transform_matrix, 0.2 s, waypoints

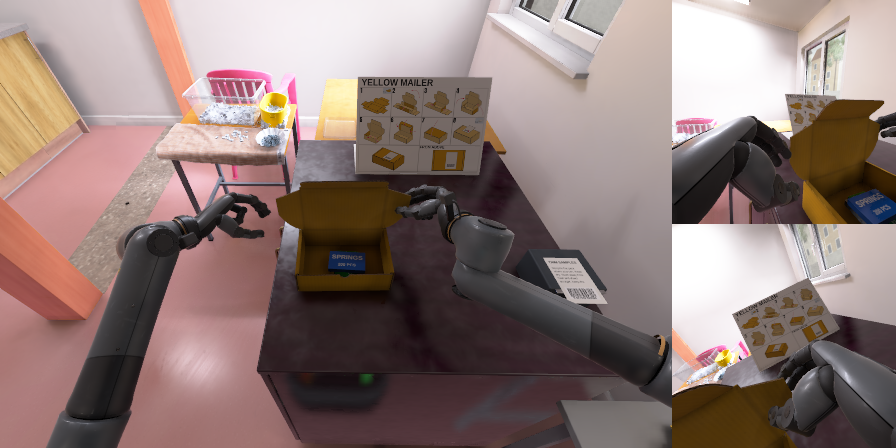R 637 -161 1019, 50 71 -50, 82 -58 0, 33, tips 16 22 123, 26 71 124, 6 71 124, -13 40 66. L 590 167 1008, 21 -73 -65, -92 7 -38, 32, tips 17 -23 123, 26 -71 125, 6 -71 125, -13 -40 66. Base. Head 0 46. Camera 131 0 1476, 70 0 -72, 0 -100 0
right matrix: 0.288 0.817 0.499 0.637 0.405 -0.576 0.710 -0.161 0.868 -0.003 -0.497 1.019; gripper: 0.033; thumb: 0.016 0.022 0.123; index: 0.026 0.071 0.124; middle: 0.006 0.071 0.124; ring: -0.013 0.040 0.066
left matrix: -0.325 -0.922 0.211 0.590 -0.683 0.074 -0.727 0.167 0.654 -0.380 -0.654 1.008; gripper: 0.032; thumb: 0.017 -0.023 0.123; index: 0.026 -0.071 0.125; middle: 0.006 -0.071 0.125; ring: -0.013 -0.040 0.066
base: 0.000 0.000 0.000
head: 0.000 0.801

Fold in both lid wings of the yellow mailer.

right matrix: 0.288 0.817 0.499 0.637 0.405 -0.576 0.710 -0.160 0.868 -0.003 -0.497 1.019; thumb: 0.017 0.022 0.123; middle: 0.006 0.072 0.124; ring: -0.013 0.041 0.066
left matrix: -0.212 -0.938 0.273 0.597 -0.668 -0.065 -0.741 0.166 0.713 -0.340 -0.613 1.012; gripper: 0.033; middle: 0.006 -0.070 0.125
head: -0.008 0.801
